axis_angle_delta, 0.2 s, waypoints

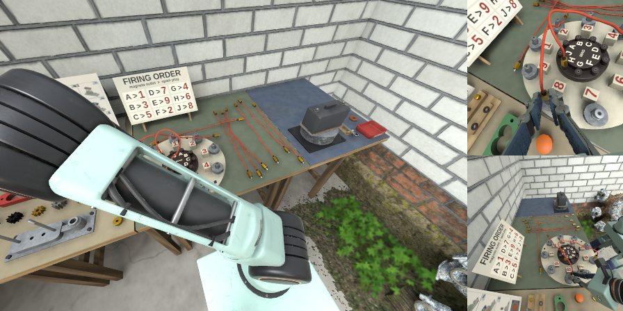R 496 316 110, 40 -48 -78, -77 -64 0, 16. Base. Camera -8 105 591, 60 -25 -76, -38 -92 0

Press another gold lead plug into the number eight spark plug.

position: 0.0 0.0 -1.1; rotation: -0.88 0.47 0.00 0.5; gripper: 0.0
base: 0.0 0.0 0.0
